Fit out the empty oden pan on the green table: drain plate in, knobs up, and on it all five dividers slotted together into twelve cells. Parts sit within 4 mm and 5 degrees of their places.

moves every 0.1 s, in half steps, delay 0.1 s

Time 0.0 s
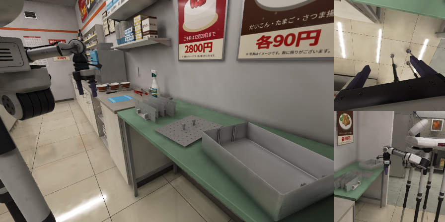C519 R396544443500600499585499447110e313503409

hold
B503498500
B511492500
B523484500
B535476500
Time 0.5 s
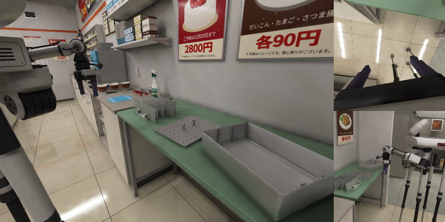C519 R398544444501600499585499447110e315503409

B545470500
B551466500
B554464500
B555463500
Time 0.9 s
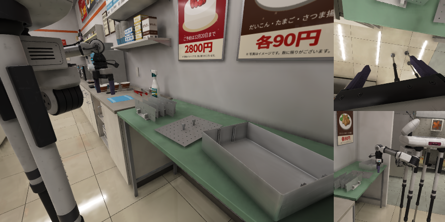C519 R418544453500600499585499447110e333503417

B552464500
B547468500
B539474500
B529481500
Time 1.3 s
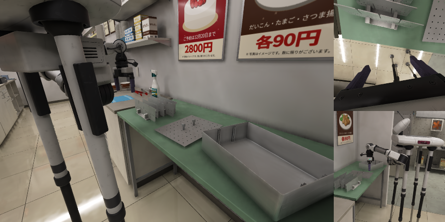C519 R442545463500600499585500447110e357503428

B517489500
hold
hold
hold
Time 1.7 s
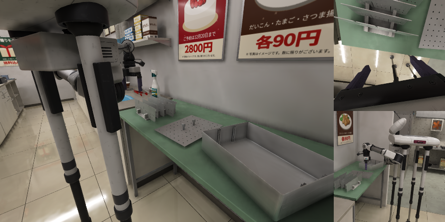C519 R448545466500600499585500447110e366503432

hold
hold
hold
hold
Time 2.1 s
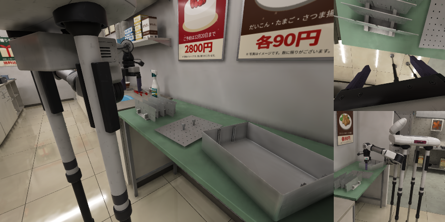C519 R448544466500600499585499447110e365503432

R510504496500508500500
R524510492500516500500
R548518484500532500500
R570528476500548500500
R596538468500564500500e564508588
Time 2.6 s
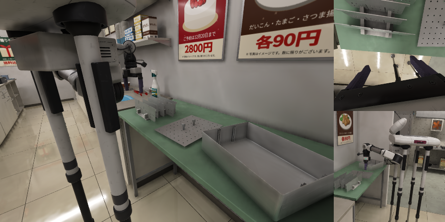C519 R452546464500600499578499438110e368504436

R614544464500576500500e584508602
R624546460500582500500e604512610
R626546458500584498500e618516604
R624548456500584498500
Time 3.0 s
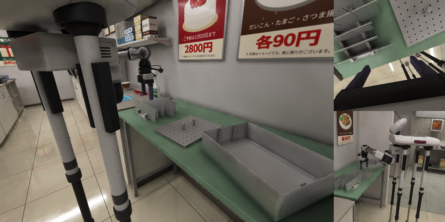C519 R474555457499600499538499408110e384506456

R624548458500584498500
R624550458500584500500
R624554460500582498500e648526554
R616558460500578498500
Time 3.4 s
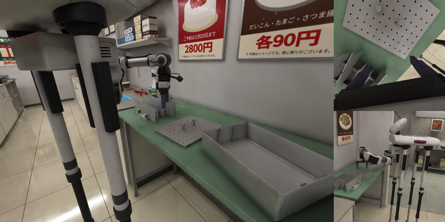C519 R498564448499600499480499402110e412511474

R606556464500570498500
R588548470500558498500
R570540478500546498500
R546528486500532498500
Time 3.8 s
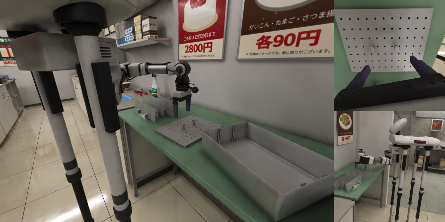C519 R520576440499600499436499423110e438517480

R528518492500520498500
R514508498
R506502500500502500500
hold
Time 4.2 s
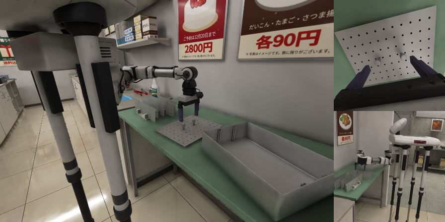C519 R527580438500600499424499435110e446520480

hold
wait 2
R496510496
R494520494500502500500e498502500
R496532496
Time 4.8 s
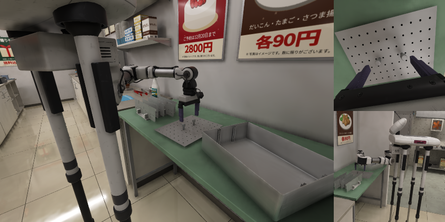C519 R527580438500600499424499435110e446521480

R500536500
R500538500
R500536500
R500530498
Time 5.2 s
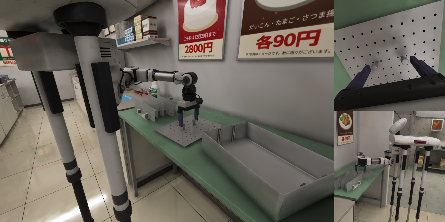C519 R526587437499600499424499436110e446523480

R500520500
R500510500
hold
hold
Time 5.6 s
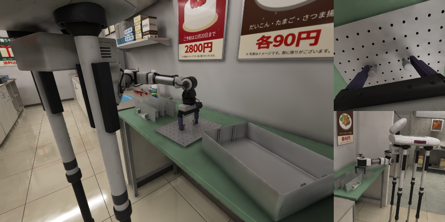C519 R526592437499600499424499436110e446526480

R500500500502500500460
R500500500502500500460
R500500500500500500460
R500500500500500500460
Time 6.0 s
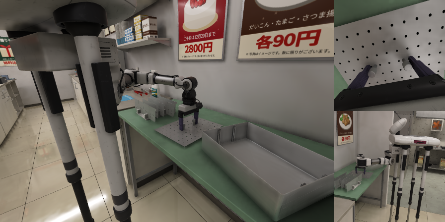C519 R526592437500600500424500436099e446526480

R500500500500500500490
R500500500500500500490
R500500500500500500490
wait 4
R500486500
R500468500
R500448500e498466498
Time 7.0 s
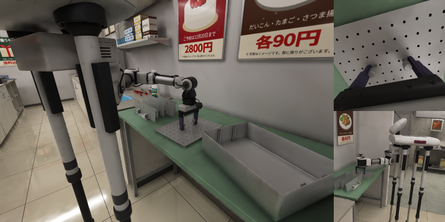C519 R526591437499600500424499436099e446526480

R498434500
R500414500
R500400498
R502398496e500452494
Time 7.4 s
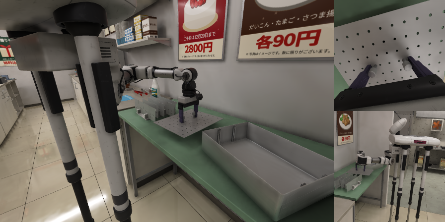C519 R526579437500600500424500436099e446519480

R506406492500494500500e506450492
R520422476500478500500e528448488
R536442456500460500500e550450484
R554464436500442500500e574450478
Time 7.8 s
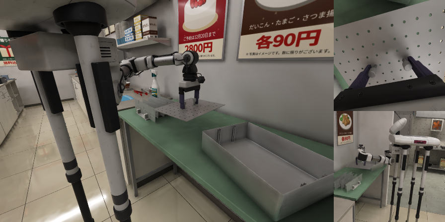C519 R527560435500600500428499431099e448509478

R564480424500430500500e588452470
R568490416500424500500e596454462
R570492414500424498500e600480462
R568492416500424498500e600498462
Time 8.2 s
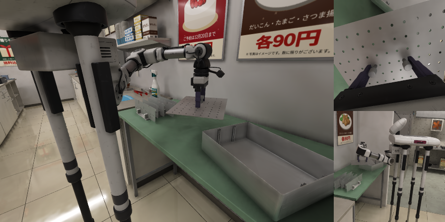C519 R539555421499600500467500406099e465499472

R566492422498428498500e592502460
R556494434498438500500e580512464
R544494446500450500500e564514470
R530496462500466500500e544508476
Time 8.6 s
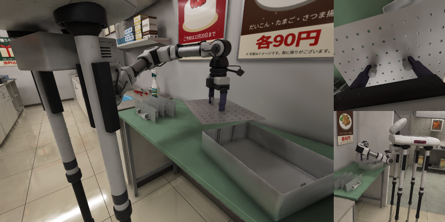C519 R552554405499600500517500402099e484499464

R520496476500478498500e522496484
Re508496492
hold
hold
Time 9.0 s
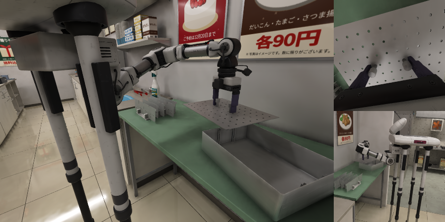C519 R557554399500600500535500406099e490500460

R500498500
hold
R502498494500500502500
R508498482500500504500
R518498460502500508500
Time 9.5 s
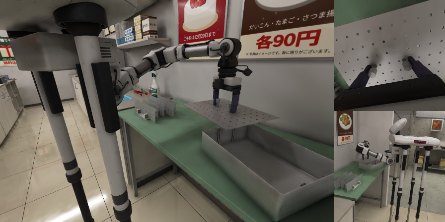C519 R557554399499600500535500406099e490500460

R530498434506500512500
R542500412508500518500e592492410
R550500394510502520500e600496388
R550500392510502520500e596504376
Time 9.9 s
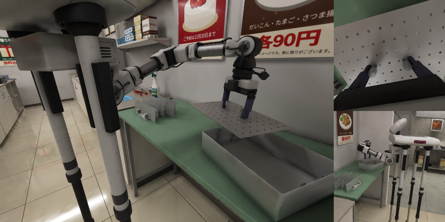C519 R564554385488599504535508406099e503499449

R546502394508502520500e586518374
R540512412506500516500e564522392
R530524434504500512500e544524418
R518540460502500506500e528526450
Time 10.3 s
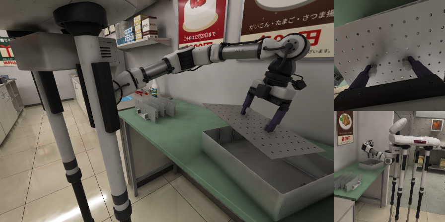C519 R573556365475596510532518407099e520502424

R510556478e518532478
R504566490500500500500e510532496
R502566492e508534500
R500560494502502494500e506524502
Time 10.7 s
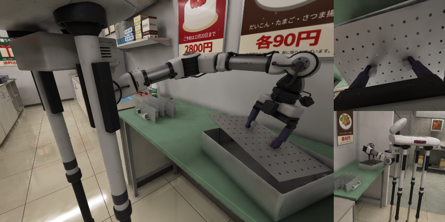C519 R574568361474596511532519407099e525508418

R500552496506504484500e498508510
R500546498508504476500e494498516
R498542498508504474500e494496516
R498540500502504478500e492500522
